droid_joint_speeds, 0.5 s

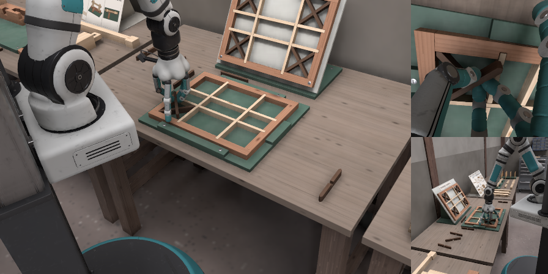R joints -29 21 137 7 19 44, 376 186 54, 3 6 -100, 93 -37 1, 5, tips 0 -11 146, 89 -29 145, 6 8 146, -6 8 146, -89 -29 145. Torso joints 622. Base. Camera -15 -822 769, 33 70 -63, 87 -48 -8

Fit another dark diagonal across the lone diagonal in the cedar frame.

[-0.03, 0.05, -0.04, -0.20, 0.04, 0.22, 1.00, 0.000, 0.000, 0.000, 0.000, 0.000, 0.000, 0.000, 0.000, 0.000, 0.000, 0.000, 0.000, 0.000, 0.000, 0.000, 0.000, 0.000, 0.000, 0.000]
